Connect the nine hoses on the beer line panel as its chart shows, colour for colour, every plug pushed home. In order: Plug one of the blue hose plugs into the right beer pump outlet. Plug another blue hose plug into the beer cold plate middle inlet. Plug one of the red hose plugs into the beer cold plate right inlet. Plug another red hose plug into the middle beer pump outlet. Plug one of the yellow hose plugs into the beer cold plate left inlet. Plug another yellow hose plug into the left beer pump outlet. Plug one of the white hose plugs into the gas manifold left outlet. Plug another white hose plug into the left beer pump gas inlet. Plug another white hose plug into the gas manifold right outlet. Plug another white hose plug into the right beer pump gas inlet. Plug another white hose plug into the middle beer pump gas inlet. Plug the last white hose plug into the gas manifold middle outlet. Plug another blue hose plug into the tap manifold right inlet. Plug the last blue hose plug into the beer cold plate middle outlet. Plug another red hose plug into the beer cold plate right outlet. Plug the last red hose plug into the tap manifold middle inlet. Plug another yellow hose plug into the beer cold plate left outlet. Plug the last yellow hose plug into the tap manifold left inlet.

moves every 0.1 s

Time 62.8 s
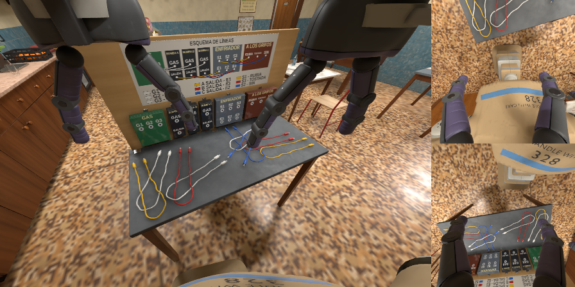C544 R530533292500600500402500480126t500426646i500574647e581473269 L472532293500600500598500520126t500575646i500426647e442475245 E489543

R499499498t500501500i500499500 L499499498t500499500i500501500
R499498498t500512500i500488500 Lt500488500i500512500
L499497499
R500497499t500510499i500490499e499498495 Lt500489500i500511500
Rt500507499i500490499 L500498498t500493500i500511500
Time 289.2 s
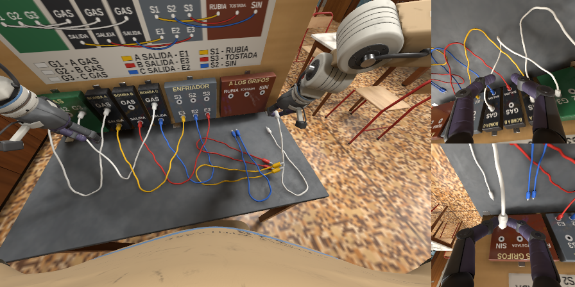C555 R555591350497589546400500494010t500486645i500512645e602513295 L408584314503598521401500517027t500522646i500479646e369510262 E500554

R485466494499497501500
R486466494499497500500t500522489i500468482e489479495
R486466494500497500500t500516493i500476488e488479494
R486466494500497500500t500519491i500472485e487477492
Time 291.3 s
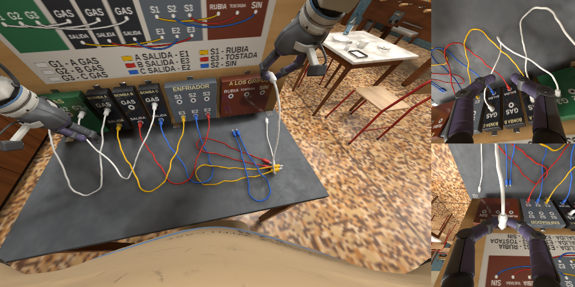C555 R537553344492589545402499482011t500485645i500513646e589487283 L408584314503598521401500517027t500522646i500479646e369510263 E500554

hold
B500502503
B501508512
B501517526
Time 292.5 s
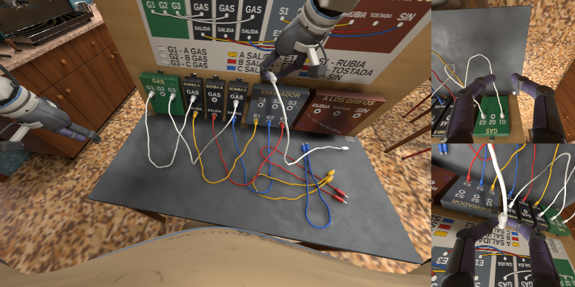C555 R537553344492589545402500482011t500485645i500513646e589487283 L408584314504598521401500517027t500522646i500478646e369510262 E500554

B502541560
B502531547
B501523534
B500513519
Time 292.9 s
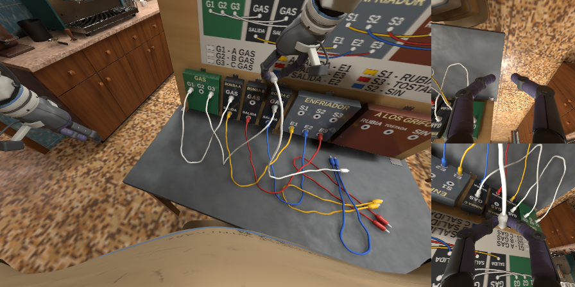C555 R538553344492589545402500483011t500485645i500513646e591487283 L409584314504598521401500517027t500522646i500479646e370510263 E500554

hold
hold
hold
hold
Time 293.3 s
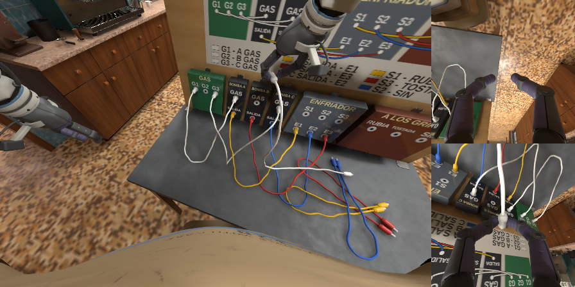C555 R538553344491589545402499483011t500485645i500513646e589487283 L408583314503598521401500517027t500522646i500478646e369510263 E500554

hold
hold
hold
hold
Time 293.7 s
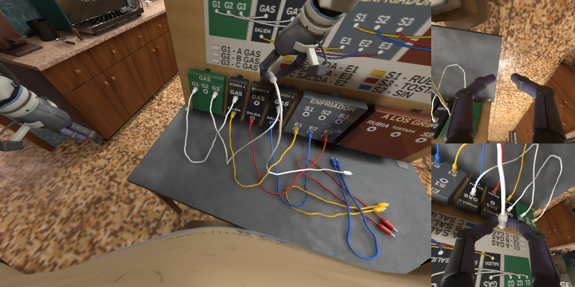C555 R537553344492589545402500482011t500485645i500513646e589487283 L408584314504598521401500517027t500522646i500478646e369510263 E500554

hold
hold
R501500499
R501507501500503500500
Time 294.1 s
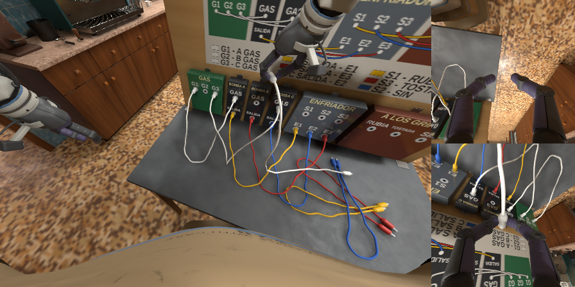C555 R537553344492589545402499482011t500485645i500513646e589487283 L408584314503598521401500517027t500522646i500478646e369510263 E500554

R501516504500506500500
R500526508501509500500
R499533512501512500500
R499540513501514500500
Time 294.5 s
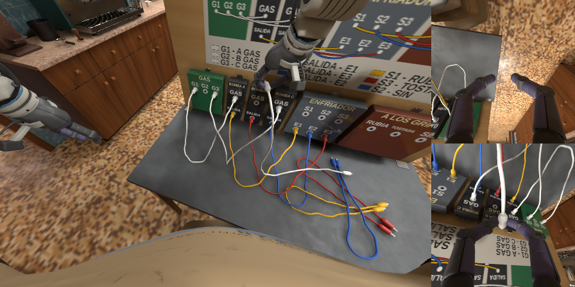C555 R537564348498589546400500495011t500485645i500513646e584492289 L408584314503598521401500517027t500522646i500478646e369510263 E500554

R499543514502515500500t500516493i500478490
R500545515502515500500t500519491i500474487e475525521
R500546516502516500500t500522489i500470483e473527520
R502544519502515500500t500525487i500467480
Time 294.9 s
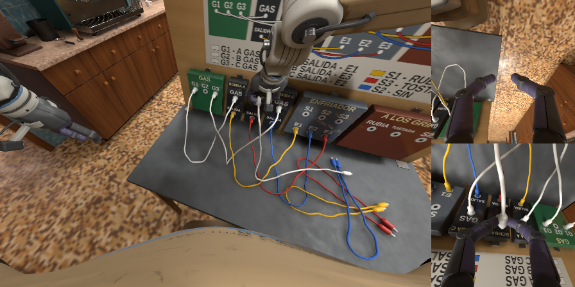C555 R537584355509588546402500518010t500485645i500512645e574502298 L408584314503598521401500517027t500522646i500478646e369510262 E500554

R504539522502512500500t500527485i500463476
R506530523501508500500t500528484i500462475
R508521520501505500500
R507512514
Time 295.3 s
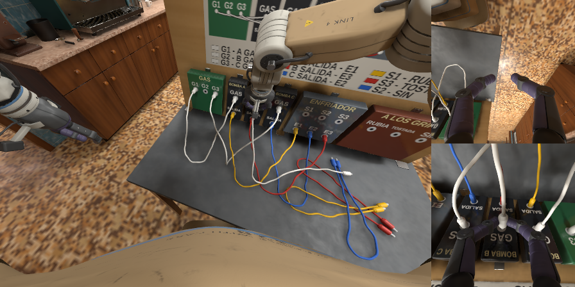C555 R539598365515588545405501531010t500486645i500512645e567514303 L408584314503598521401500517027t500522646i500478646e369510262 E500554

R504505509
R503501504t500525486i500464477
R502500501t500519491i500471485
Rt500513494i500480490
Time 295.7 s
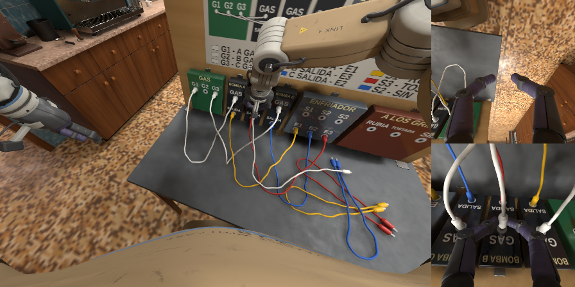C555 R540600368515587546405500531010t500486645i500513645e567516304 L408584314503598521401500517027t500522646i500479646e369510262 E500554

Rt500512495i500482492
hold
hold
R503500503498501501500
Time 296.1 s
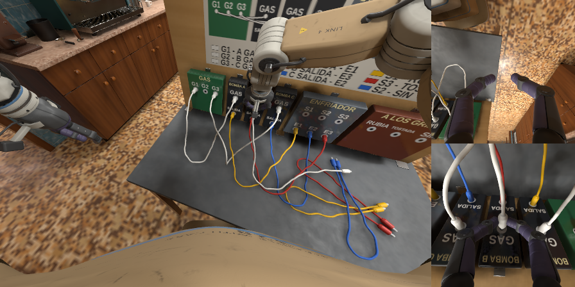C555 R540600368515587546405500531011t500485645i500513646e567516304 L408584314503598521401500517027t500522646i500478646e369510262 E500554

R504501508497502501500
R504501508497502501500
R503500505
R503500502
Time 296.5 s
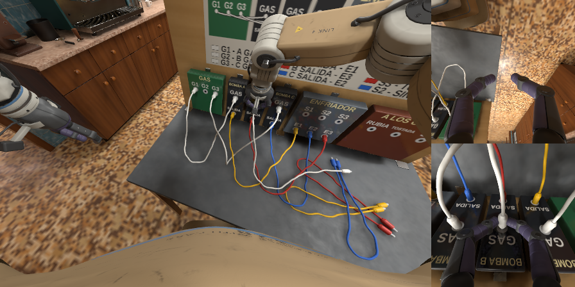C555 R541601371515589542406500533011t500485645i500513646e565518304 L408584314503598521401500517027t500522646i500479646e369510262 E500554

R502500501
R502499501
hold
R502498500
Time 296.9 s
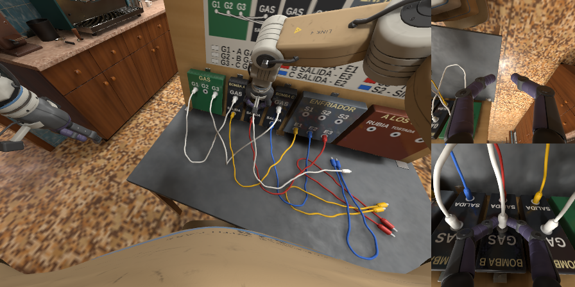C555 R541601372515589542406500533011t500485645i500513646e564519305 L408584314503598521401500517027t500522646i500478646e369510262 E500554

hold
Rt500515494i500480491
Rt500518492i500476488
Rt500521490i500472485
Rt500523488i500468482
R502499501t500526486i500465478
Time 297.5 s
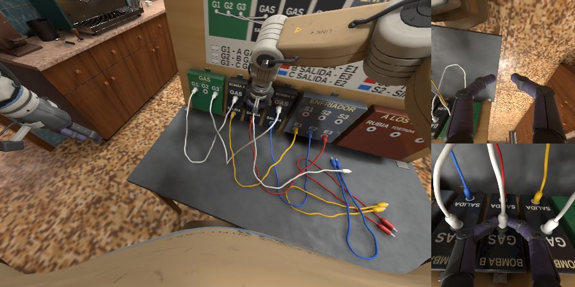C555 R541601372515589542406500533010t500486645i500512645e564519305 L408584314503598521401500517027t500522646i500478646e369510263 E500554

R503499503t500528484i500462475
R503498505
R504498506501500500500
R504498506
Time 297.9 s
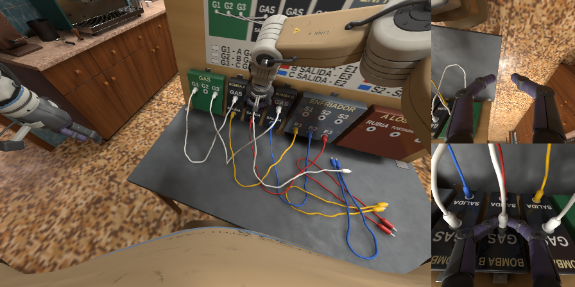C555 R542601374515589542406500533009t500486645i500512645e564519305 L408584314503598521401500517027t500522646i500478646e369510263 E500554

R504498506
R504498508
R505498509
R506498510
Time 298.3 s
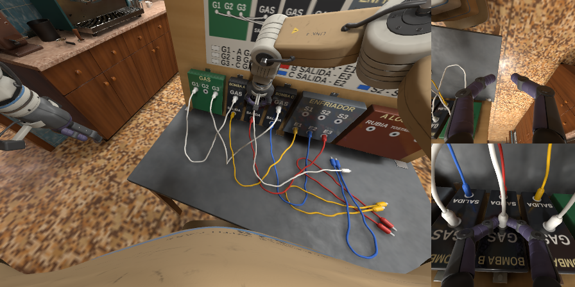C555 R543601376515590542406500533009t500486645i500512645e563520306 L409584315503598521401500517027t500522646i500478646e369510264 E500554

R505499510
R504498507
R504498505
R503498505
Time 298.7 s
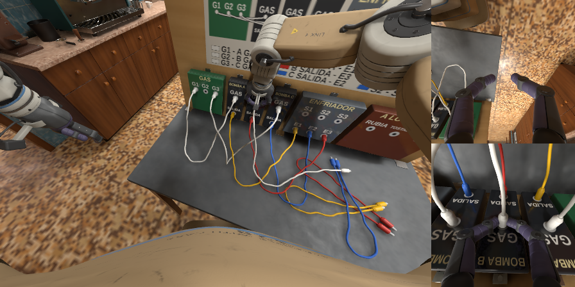C555 R543601376515590542406500533009t500486645i500512645e563521306 L409584315503598521401500517027t500522646i500478646e369510264 E500554

hold
hold
R502498502t500522488i500468481
R501498499t500509496i500487494
Rt500499500i500501500
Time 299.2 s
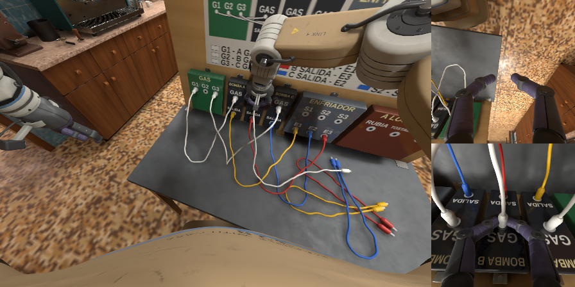C555 R542601375515589542406500533010t500485645i500512645e563520306 L408584315503598520401500517027t500522646i500478646e369510263 E500554

R501496498t500497500i500503500
R500490494t500496500i500504500
R497484488t500494500i500507500
R496480484t500496501i500506501
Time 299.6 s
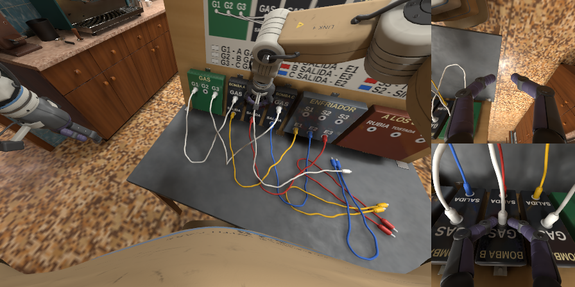C555 R541598373515589543406500533020t500481645i500517645e565517304 L408584314503598521401500517027t500522646i500478646e369510262 E500554

R496480485e500484494
R499486489
R500493494
hold
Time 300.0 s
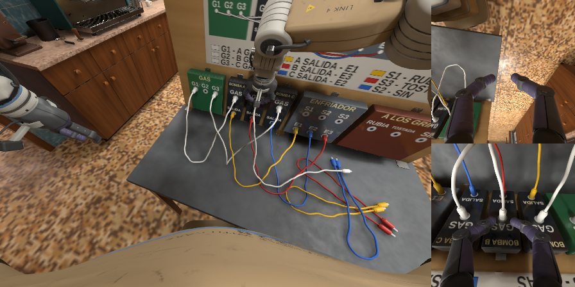C555 R540592369515589543406500533026t500478646i500521646e566512303 L408584314503598521401500517027t500522646i500478646e369510262 E500554

hold
Rt500499500
hold
R502499497
R508498491499498501500
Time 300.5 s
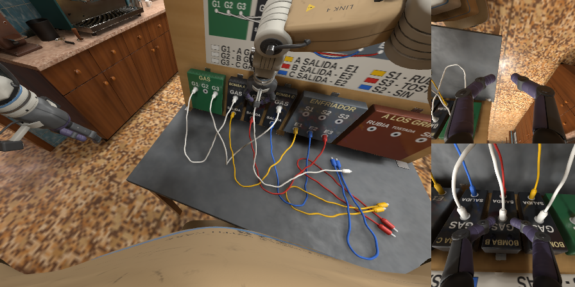C555 R540592369515589543406500533026t500478646i500521646e566512302 L408584314503598521401500517027t500522646i500478646e369510262 E500554

R516496483498495501500
R526494473496493501500
R532493466495491501500
R536493462495490502500
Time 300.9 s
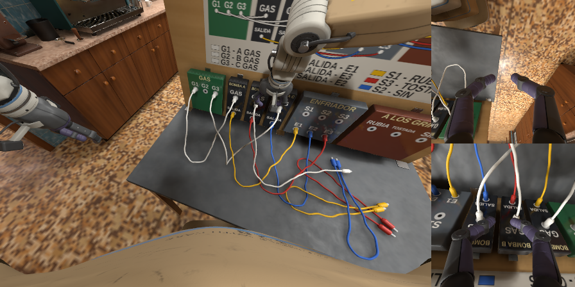C555 R548591361511591541403500526026t500478646i500521646e582507299 L408584314504598521401500517027t500522646i500478646e369510262 E500554

R538493460494489502500
R538493459493489501500e549491475
R538493459493489500500
R538492459493489500500
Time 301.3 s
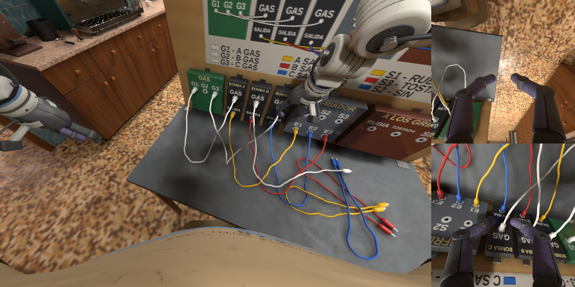C555 R562588344503594535401500510026t500478646i500521646e604503289 L408583314504598521401500517027t500522646i500478646e368510262 E500554

R539492459494490500500
R538493459493490500500
R537493460493489500500
R535493464494490499500
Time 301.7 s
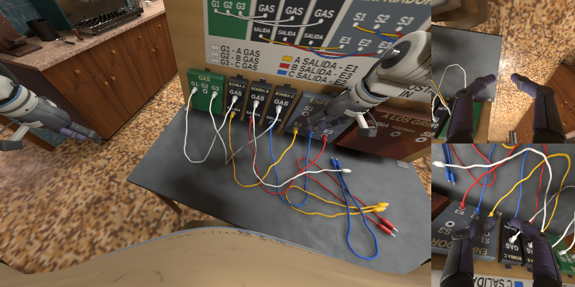C555 R578585328498596528400499495026t500478646i500521646e622505274 L408583314504598521401500517027t500522646i500478646e368510262 E500554

R531494467495491499500e523507470
R522496475495494499500
R515497483497496499500
R508498491498498499500
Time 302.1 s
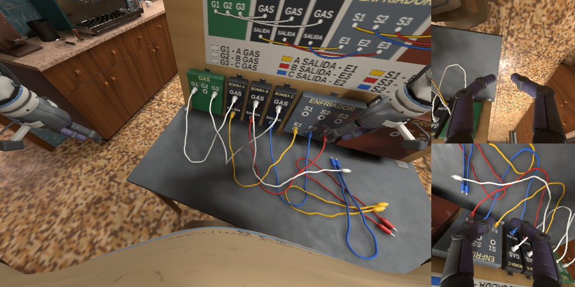C555 R589584315496598521401499483027t500478646i500521646e630509263 L408584314503598521401500517027t500522646i500478646e368510263 E500554

hold
hold
hold
hold
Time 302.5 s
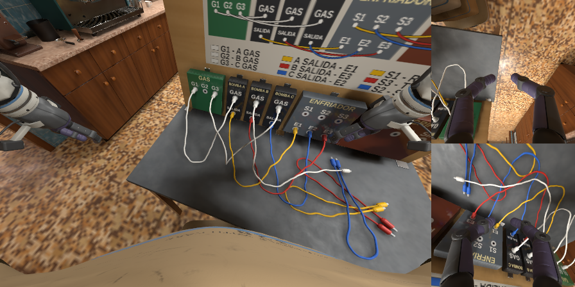C555 R590584315496598520402500482027t500478646i500521646e630509263 L408584314503598521401500517027t500522646i500478646e368510263 E500554

hold
hold
R499498499
hold
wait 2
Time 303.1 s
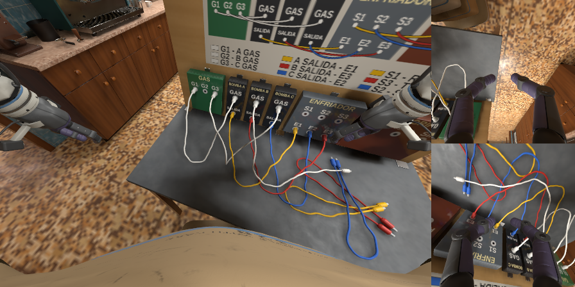C555 R590583315496598520402500482027t500478646i500521646e630509263 L408584314503598521401500517027t500522646i500478646e368510263 E500554

B500497497
B499489487
B497477473
B496466459
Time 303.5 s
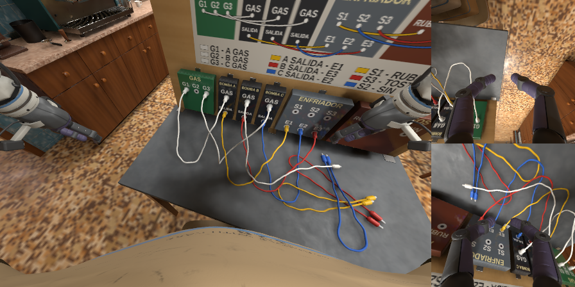C555 R591583314497598520402500482027t500478646i500521646e630509265 L409584314504598521401500517027t500522646i500479646e368510261 E500554

B495455446
B493447437
B491441430
B491438426
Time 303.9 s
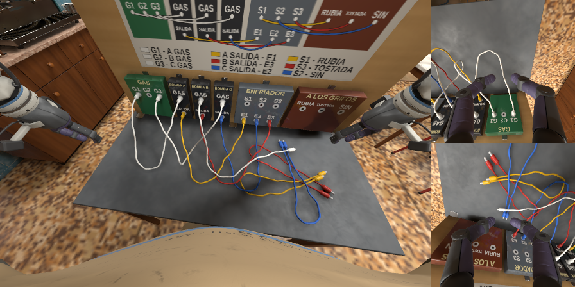C555 R590584314496598520402500482027t500478646i500521646e626509266 L408583314503598520401500517027t500522646i500478646e364510259 E500554

B491439426
B491440428
B492445435
B494453444
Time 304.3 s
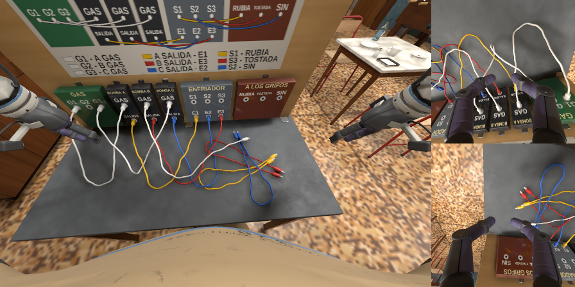C555 R590584314496598520402499482027t500478646i500521646e626509265 L408583314503598520401499517027t500522646i500478646e364510260 E500554

B496462455
B497473468
B498486484
hold
